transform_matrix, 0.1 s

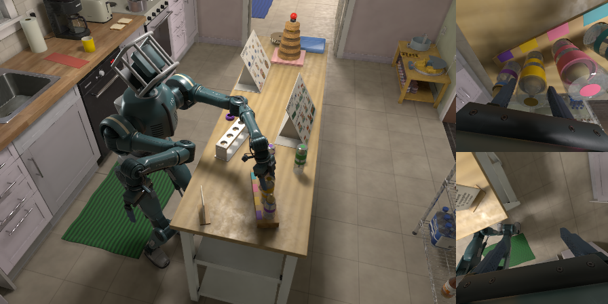R 349 -395 254, 0 -1 -100, 16 -99 1, 110. L 649 69 162, 29 0 -96, 1 100 0, 63. Base. Camera 1091 -897 1297, -42 61 -67, 83 56 0
right matrix: 0.986 0.165 0.002 0.349 0.165 -0.986 -0.008 -0.395 0.000 0.008 -1.000 0.254; gripper: 0.110
left matrix: -0.956 0.007 0.294 0.649 0.007 1.000 -0.001 0.069 -0.294 0.001 -0.956 0.162; gripper: 0.063
base: 0.000 0.000 0.000

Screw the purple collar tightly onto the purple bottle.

left matrix: -0.956 0.007 0.293 0.649 0.007 1.000 -0.002 0.069 -0.293 0.000 -0.956 0.170; gripper: 0.069
